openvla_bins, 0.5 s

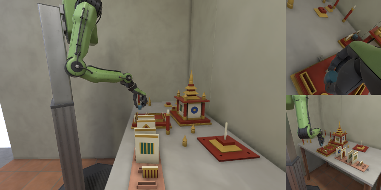R -22 75 907, 1 99 17, 88 -9 47, 25, tips 15 26 124, 23 66 126, 6 67 125, -10 43 56. Base. Camera 354, -3 -98 -19

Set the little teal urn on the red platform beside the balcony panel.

120 157 106 131 132 121 27 128 128 128 128 128 128 128 128 128 128 128 128 128 128 128
